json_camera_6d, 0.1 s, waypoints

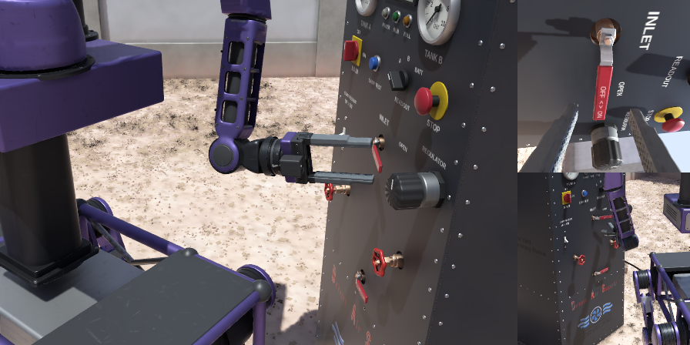R 173 -18 839, 91 6 -40, -15 -87 -47, 55. Camera 1056, 3 -91 -42
{"arm": {"position": [0.173, -0.018, 0.839], "rotation": [0.378, -0.485, 0.789, -0.146, -0.873, -0.466], "gripper": 0.055}}

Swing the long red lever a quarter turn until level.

{"arm": {"position": [0.135, -0.021, 0.843], "rotation": [0.377, -0.489, 0.787, -0.150, -0.870, -0.469], "gripper": 0.064}}
